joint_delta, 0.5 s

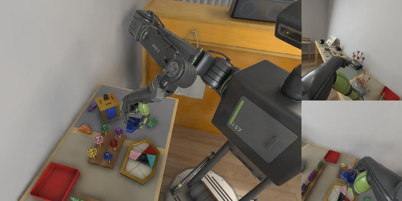R joints 125 54 -98 139 81 -106 139, 386 -224 297, 25 16 -95, 56 -83 1, 20, tips 15 23 124, 15 70 125, 7 45 63, -10 43 56, -22 42 51. L joints 42 38 -17 142 34 -87 92, 463 136 344, 49 -68 -55, -87 -44 -24, 96, tips 15 12 123, 21 -106 124, 4 -106 125, -13 -107 122, -28 -104 102. Torso joints 457. Base. Camera 529 94 755, -38 -58 -72, -85 52 3

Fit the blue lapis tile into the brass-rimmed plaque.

R379464372524323548631485t501514497i501486497m500500500r499500500l500500500 L500500500501500499500500 B500500500
